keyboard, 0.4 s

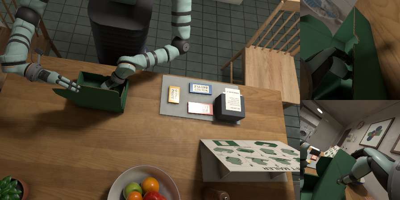R -195 725 309, 70 70 -10, 60 -66 -46, 69, tips 13 -2 105, 18 80 106, 3 80 105. L -88 961 376, 3 98 -19, 89 6 45, 30, tips 12 -18 104, 18 -60 105, 3 -60 105. Base. Camera 977, 12 93 34, 99 -12 0

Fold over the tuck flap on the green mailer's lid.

R> d4 f4 w6 k18 q5 j3 x1 L> thumb 2 1 0
